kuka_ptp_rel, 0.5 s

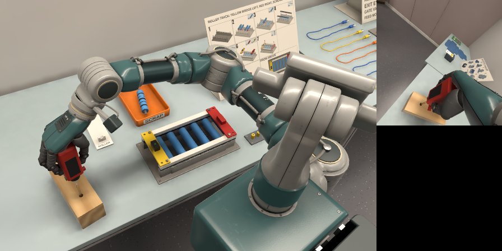R joints 90 9 -74 97 91 -68 4, 424 215 223, -3 2 -100, 10 100 1, 37, tips 15 24 124, 22 75 126, 4 77 125, -13 69 121, -27 74 110. Torso joints 683. Base. Camera -61 294 865, 50 -43 -75, -61 -79 6

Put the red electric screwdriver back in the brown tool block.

PTP_REL {A1 -4.86, A2 0.97, A3 -4.17, A4 1.74, A5 -4.98, A6 4.34, A7 -0.20}
GRIP(21.6)
